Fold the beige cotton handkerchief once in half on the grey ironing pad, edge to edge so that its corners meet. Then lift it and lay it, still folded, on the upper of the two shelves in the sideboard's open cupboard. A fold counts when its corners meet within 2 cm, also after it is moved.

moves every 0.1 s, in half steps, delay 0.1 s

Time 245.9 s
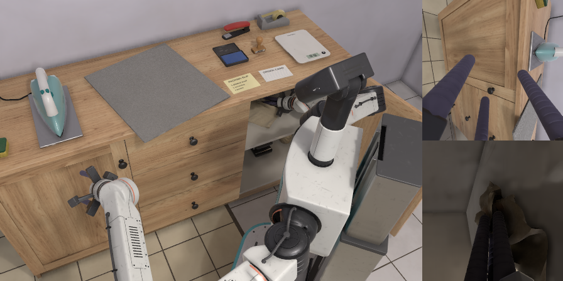C548 R579850640434544561575543550009e661758539 L411761438445561556457421544081e481734310

R502512498498500498510
hold
R504510498
R506512500498502500497
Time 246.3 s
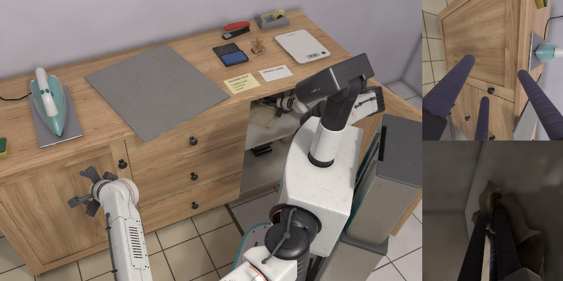C548 R578851640434545561575543550018e661758540 L411761437445561557457421544081e481734310

hold
R506512498498500498497
R504510498
hold
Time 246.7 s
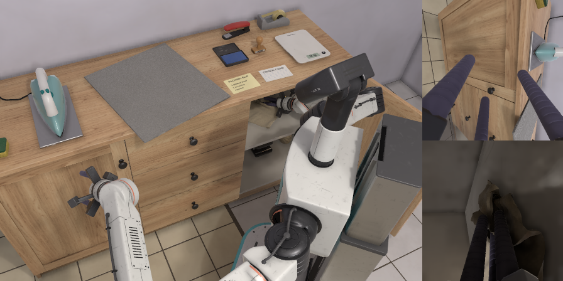C548 R579851640434544561575543550014e661759539 L411761437445561557457421544081e481735311

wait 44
R504510498498500498511
R506508502
R508506506498502498521
R510508508498502498500
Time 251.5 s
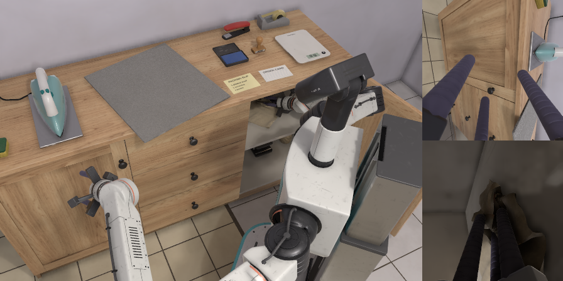C548 R579850641434544561575542551032e661758540 L410761437445561557457421544081e481734311

R510510508498500500511
R512506509
R512510507500500498512
R512506509500502500500
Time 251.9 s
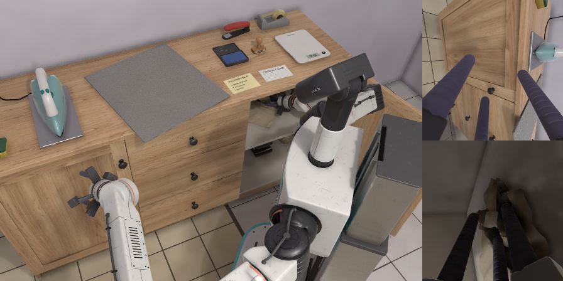C548 R580849643434543561575543551049e660757541 L410761437445561557457421544081e481734311

R512510505498502500508
R512506507500500498500
R510508508500500498503
R510506508
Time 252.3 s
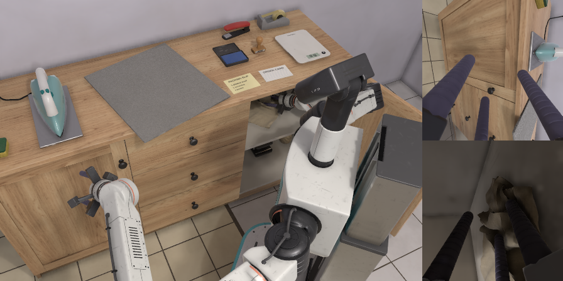C548 R581848645433542561574544551065e659756542 L410761437445561557457421544081e481735311

R510506506
hold
hold
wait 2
R504496500
